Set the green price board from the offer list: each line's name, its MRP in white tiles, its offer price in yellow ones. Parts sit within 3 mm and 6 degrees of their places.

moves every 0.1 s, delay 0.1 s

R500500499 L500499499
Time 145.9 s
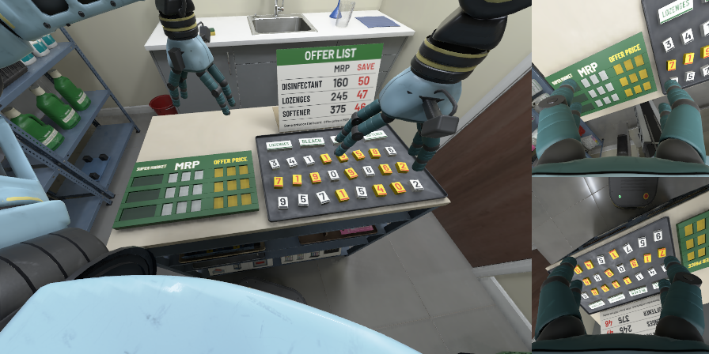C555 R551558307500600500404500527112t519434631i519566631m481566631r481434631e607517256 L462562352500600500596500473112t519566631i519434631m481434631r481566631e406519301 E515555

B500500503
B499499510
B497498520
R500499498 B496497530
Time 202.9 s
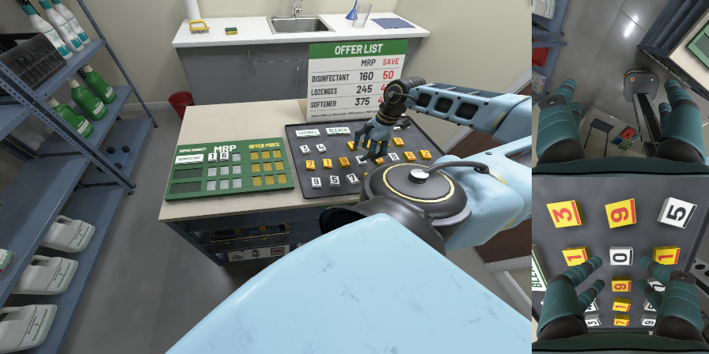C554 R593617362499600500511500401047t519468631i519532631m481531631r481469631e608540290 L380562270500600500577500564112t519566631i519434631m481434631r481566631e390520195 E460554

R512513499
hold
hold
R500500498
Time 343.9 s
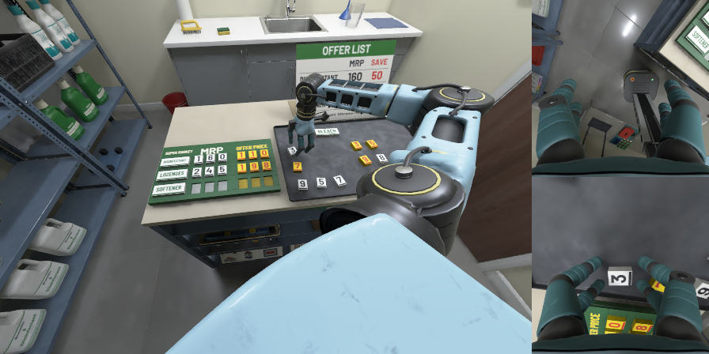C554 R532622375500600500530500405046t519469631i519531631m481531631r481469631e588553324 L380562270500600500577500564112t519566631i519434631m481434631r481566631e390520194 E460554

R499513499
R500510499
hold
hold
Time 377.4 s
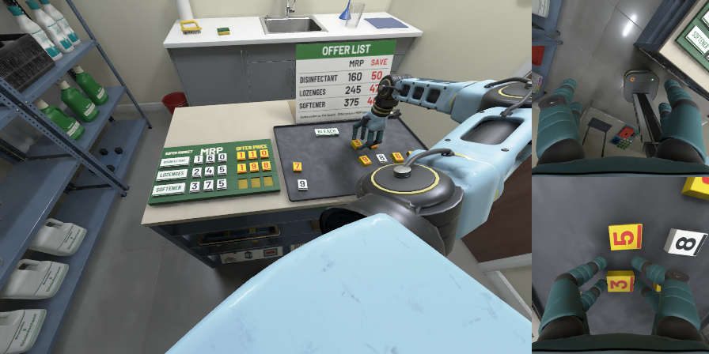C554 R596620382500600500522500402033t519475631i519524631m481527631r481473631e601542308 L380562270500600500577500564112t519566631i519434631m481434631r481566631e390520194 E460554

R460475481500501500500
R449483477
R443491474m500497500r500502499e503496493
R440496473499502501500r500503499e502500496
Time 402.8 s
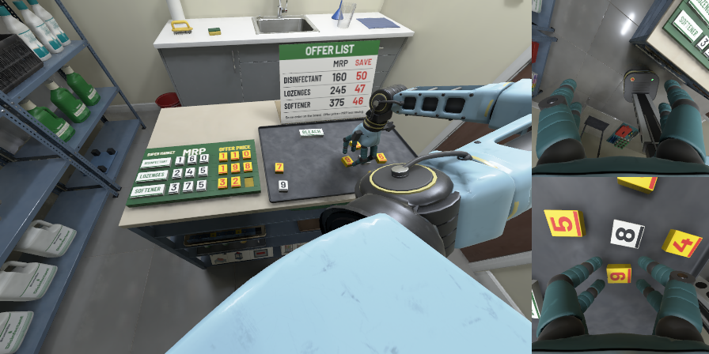C554 R582621362500600500529500404046t519469631i519531631m481531631r481469631e605533296 L380562270500600500577500564112t519566631i519434631m481434631r481566631e390520195 E460554

R500512499
R500509499
R500504499
hold
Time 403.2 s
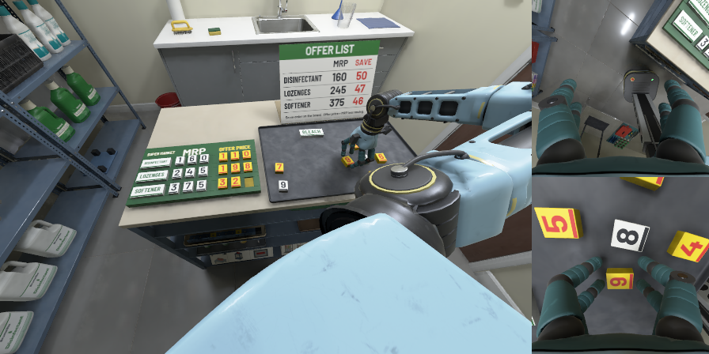C554 R582625362500600500530500405046t519469631i519531631m481531631r481469631e605534298 L380562270500600500577500564112t519566631i519434631m481434631r481566631e390520195 E460554

hold
Rt500505500i500495500m500495500r500505500
hold
Rt500505500r500505500
Rt500508498i500488497m500488497r500512497
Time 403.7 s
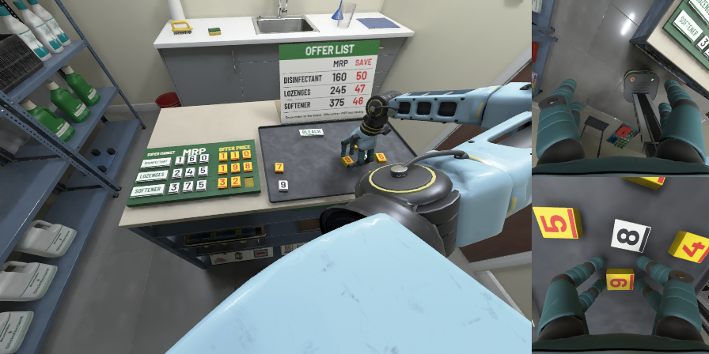C554 R582625362500600500530500405038t519473631i519527631m481527631r481472631e605534298 L380562270500600500577500564112t519566631i519434631m481434631r481566631e390520195 E460554

R500498499t500514496i500478493m500477493r500523493
R500491499t500499500i500501500m500499500r500501500
R498483498
R488474495
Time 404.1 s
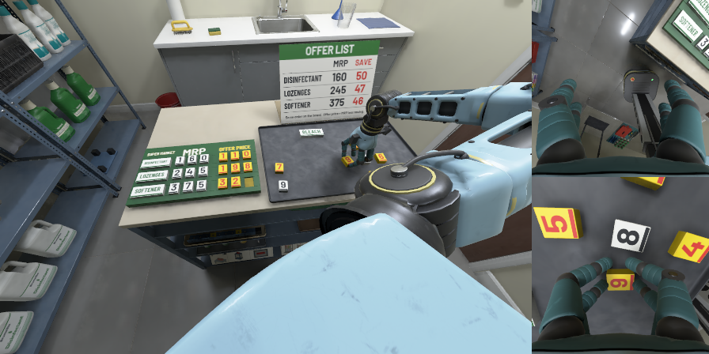C554 R582623362500600500530500405021t519480630i519517628m481526631r481474631e605533297 L380562270500600500577500564112t519566631i519434631m481434631r481566631e390520195 E460554

R476470491500501500500t500497501i500506502
R460474488500502500500m500498500r500502500e501498497
R449482485500503500500e499503505
R442490483500503500500m500497500
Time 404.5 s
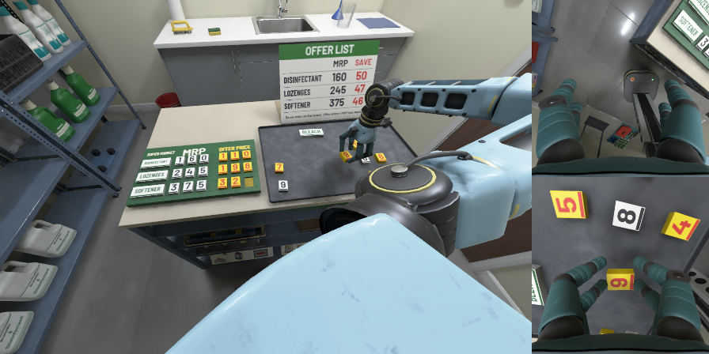C554 R573614359500600500529500404035t519474631i519525631m481527631r481473631e605532296 L380562270500600500577500564112t519566631i519434631m481434631r481566631e390520195 E460554

R439496482500504501500r500503500
R439498481500504501500
R439499481500504501500
R439499481500504501500m500497499
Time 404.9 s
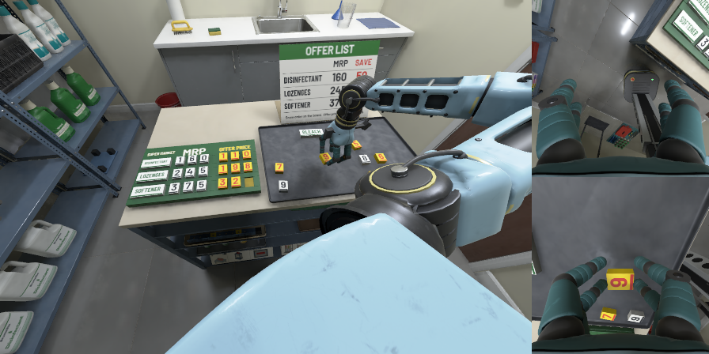C554 R554613354500600501525500403035t519474631i519526631m481527632r481473632e604534300 L380562270500600500577500564112t519566631i519434631m481434631r481566631e390520195 E460554

R439500482500504501500m500496499r500504499
R439500482500504501500
R439500482499505501500
R439499481499505501500m500496499
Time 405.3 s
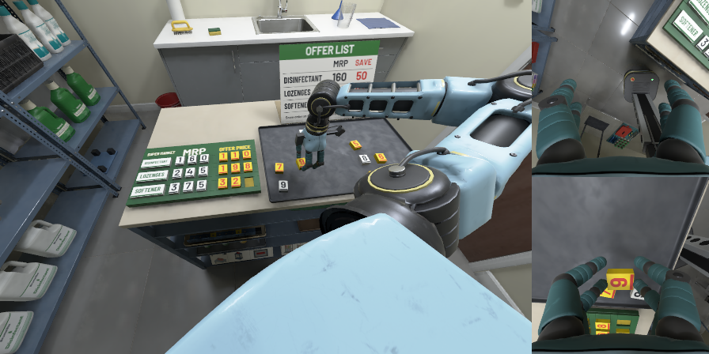C554 R530613347500600501519500402035t519474631i519526631m481526631r481473631e596544316 L380562270500600500577500564112t519566631i519434631m481434631r481566631e390520195 E460554

R439499481500504501500r500504499
R439500482500503500500
R440501482500503500500r500505499e450537534
R444504483500503501500m500495499e448530528
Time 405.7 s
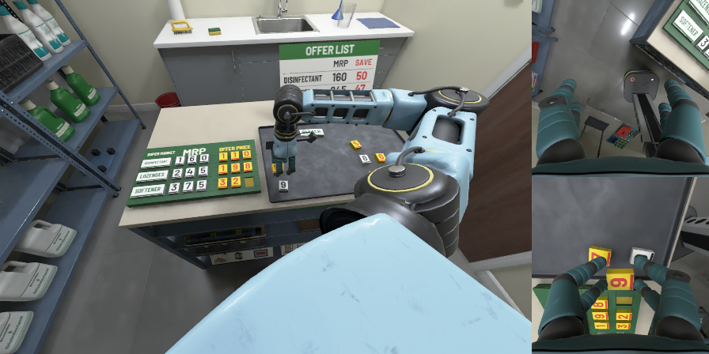C554 R511613342500600500515500401035t519474631i519526631m481526631r481473631e586555327 L380562270500600500577500564112t519566631i519434631m481434631r481566631e390520195 E460554

R451507485
R464510488501501501500
R477512492
R490509496
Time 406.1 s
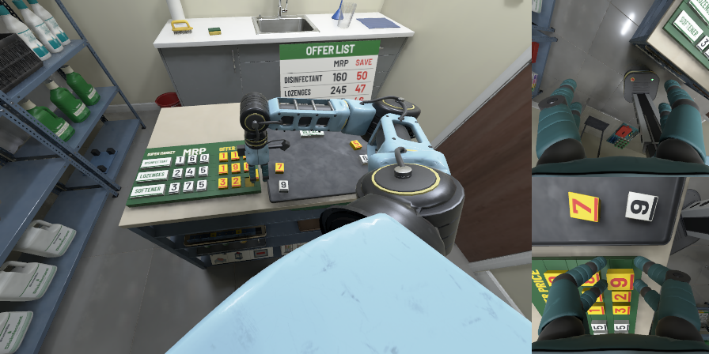C554 R493615337500600500512500401035t519474631i519526631m481526631r481474631e569564335 L381562270500600500577500564112t519566631i519434631m481434631r481566631e390520194 E460554

R497505498r500506499
hold
Rm500494499
hold
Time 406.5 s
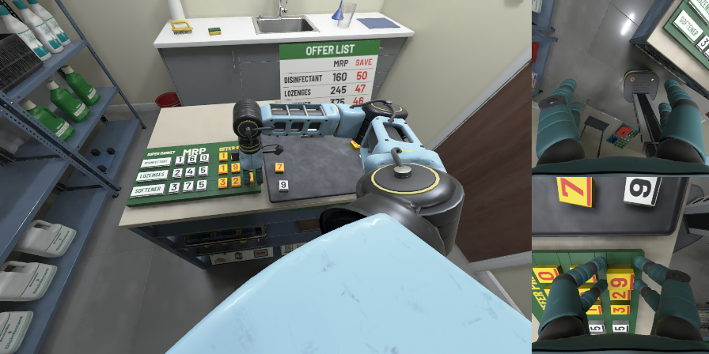C554 R490617336500600500512500401035t519474631i519526631m481526631r481474631e567566336 L380562270500600500577500564112t519566631i519434631m481434631r481566631e390520194 E460554

Rr500506498
hold
Rm500494498
R502499500
Rm500493498
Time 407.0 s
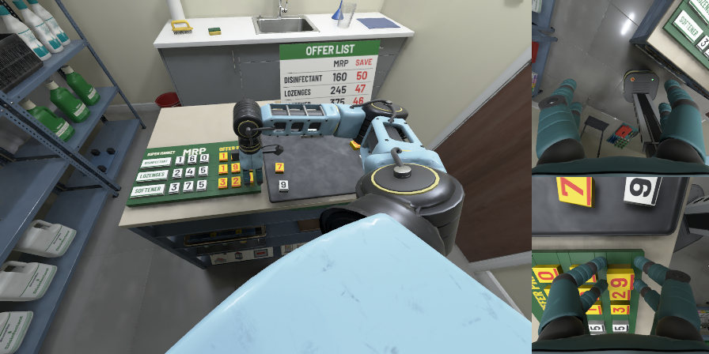C554 R490617336500600500512500401035t519474631i519526631m481526631r481474631e567566336 L380562270500600500577500564112t519566631i519434631m481434631r481566631e390520194 E460554

hold
hold
R500504499t500498500i500501500m500495499r500505499
R500509500
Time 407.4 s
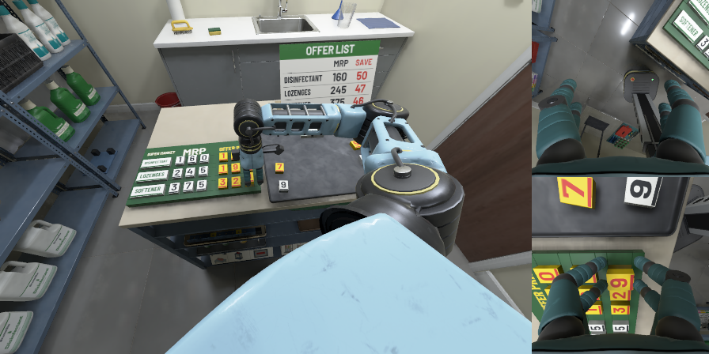C554 R490617336500600500512500401035t519474631i519526631m481526631r481474631e567566336 L380562270500600500577500564112t519566631i519434631m481434631r481566631e390520194 E460554

R500509500t500499500
R501507500i500501500r500504499
R501505499m500496499
R501506499
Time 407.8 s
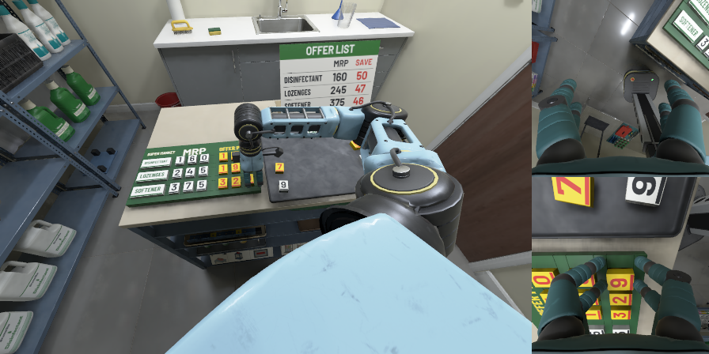C554 R490621337500600500512500401038t519473631i519527631m481526631r481473631e567567335 L380562270500600500577500564112t519566631i519434631m481434631r481566631e390520194 E460554

R500505499
hold
Rr500504500
Rm500496500
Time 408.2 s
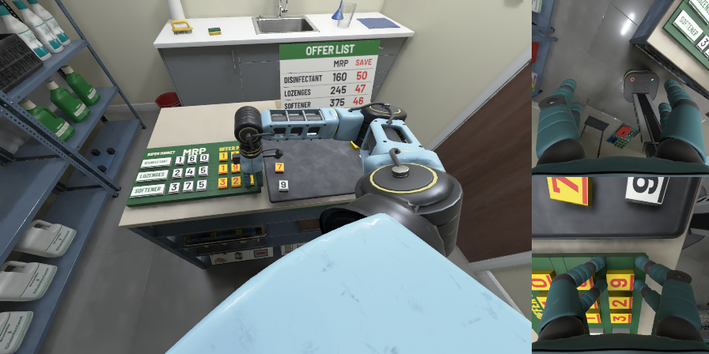C554 R490622337500600500512500401038t519473631i519527631m481526631r481473631e567568335 L380562270500600500577500564112t519566631i519434631m481434631r481566631e390520194 E460554

hold
Rm500497500
Rt500496500i500505500m500501500r500499500
Rm500502500
Rm500503499r500498499
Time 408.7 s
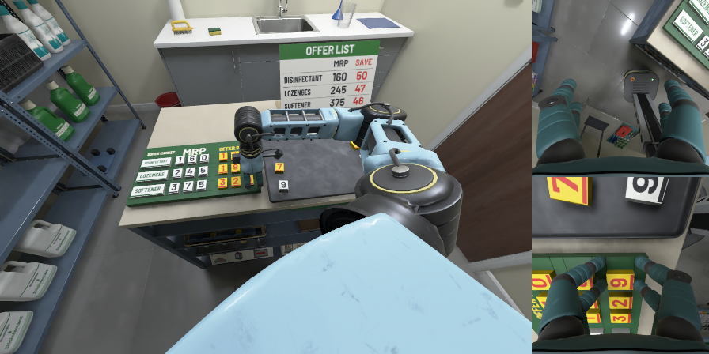C554 R490622337500600500512500401041t519471631i519529631m481527631r481473631e567568335 L380562270500600500577500564112t519566631i519434631m481434631r481566631e390520194 E460554

Ri500502500m500503499r500498499
Rm500503500r500497500
R501499499
R501497499
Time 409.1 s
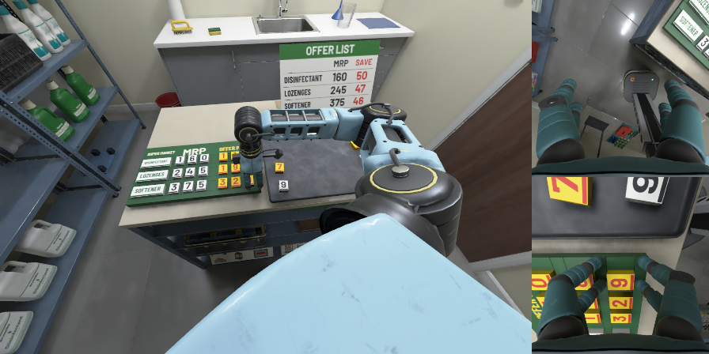C554 R490622337500600500512500401046t519469631i519531631m481530631r481470631e567568335 L380562270500600500577500564112t519566631i519434631m481434631r481566631e390520194 E460554

R501492499
R501488499r500499500
R501485499
R501484500
